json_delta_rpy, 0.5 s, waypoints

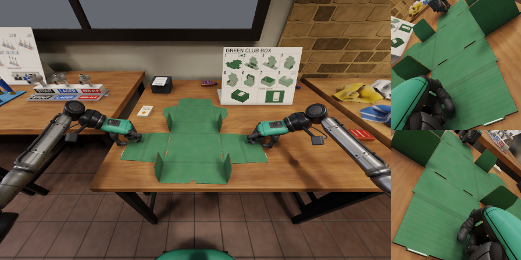R 532 -266 -1, 3 13 -99, 22 97 13, 18, tips 17 24 106, 17 70 108, 6 43 75, -10 40 66, -21 39 60. L 543 275 -2, 3 -12 -99, -18 98 -12, 17, tips 17 -24 106, 17 -69 108, 6 -44 75, -10 -40 66, -22 -39 60. Base. Head 0 32. Camera 182 0 439, 71 0 -70, 0 -100 0

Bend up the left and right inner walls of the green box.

{"right": {"position": {"x": 0.5, "y": 11.2, "z": 15.1}, "rotation": {"roll": 0.1, "pitch": 0.0, "yaw": 0.0}, "grip": 0.06, "thumb": {"thumb_x": 0.4, "thumb_y": 0.5, "thumb_z": 0.4}, "index": {"index_x": -0.2, "index_y": 0.3, "index_z": -0.1}, "middle": {"middle_x": 0.0, "middle_y": 0.1, "middle_z": 0.3}, "ring": {"ring_x": 0.0, "ring_y": -0.1, "ring_z": 0.2}, "little": {"little_x": 0.4, "little_y": -0.7, "little_z": -0.5}}, "left": {"position": {"x": 0.4, "y": -9.7, "z": 16.8}, "rotation": {"roll": -0.1, "pitch": 0.1, "yaw": 0.0}, "thumb": {"thumb_x": 0.0, "thumb_y": 0.5, "thumb_z": -0.1}, "index": {"index_x": -0.1, "index_y": -0.1, "index_z": 0.0}, "middle": {"middle_x": 0.0, "middle_y": 0.4, "middle_z": -0.1}, "ring": {"ring_x": 0.0, "ring_y": 0.4, "ring_z": -0.1}, "little": {"little_x": 0.6, "little_y": 0.0, "little_z": 0.2}}, "base": {"forward": 0.0, "left": -0.1, "turn_left": 0.0}}
